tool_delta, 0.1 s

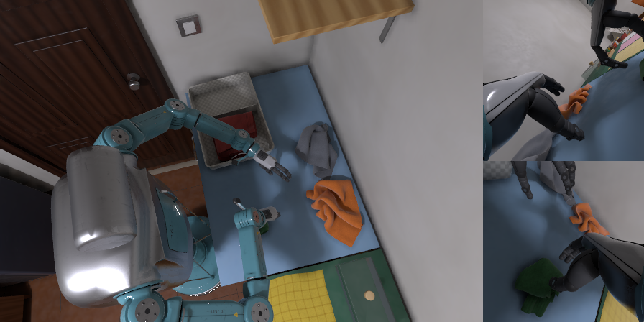R 3 1175 216, -18 98 -7, 91 19 36, 46, tips 15 17 124, 21 76 125, 4 79 125. L 71 1157 393, 52 77 -37, -62 64 46, 90, tips 15 6 124, 21 -99 126, 4 -99 125. Base. Camera 2044, -7 93 37, 100 7 0

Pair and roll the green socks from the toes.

R500503515505500501496t500502500i500497500m500495500 L500500500500500500499t500500500i500500500m500500500 B500500500
